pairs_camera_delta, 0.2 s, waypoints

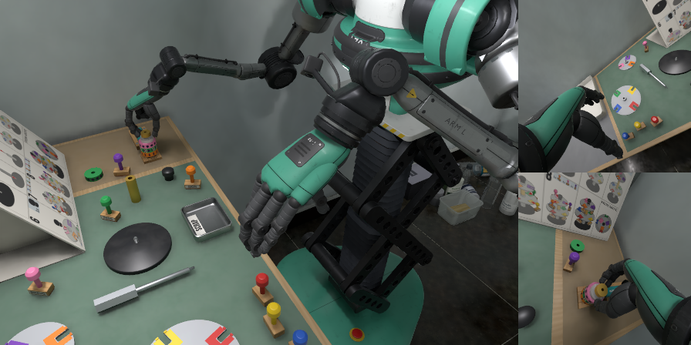R -312 -113 1083, 3 81 59, -99 -6 13, 31, tips 16 23 124, 24 70 125, 6 70 126, -10 40 65, -22 39 59. L 37 65 528, 3 80 60, 89 -30 35, 96, tips 15 12 123, 21 -106 124, 4 -106 125, -12 -107 122, -28 -104 102. Base. Camera 640, -2 -80 -60

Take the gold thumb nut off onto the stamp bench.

R: position x=+0 y=+0 z=-3 rotation rx=+1.2 ry=+24.6 rz=+18.8 grip=+1 thumb thumb_x=+0 thumb_y=+0 thumb_z=+0 index index_x=+0 index_y=+1 index_z=+0 middle middle_x=+1 middle_y=+1 middle_z=+0 ring ring_x=+0 ring_y=-1 ring_z=+0 little little_x=+0 little_y=+0 little_z=+0 | L: position x=-1 y=+0 z=+0 rotation rx=-0.1 ry=+0.0 rz=+0.1 | base forward=+0 left=+0 turn_left=+0.0
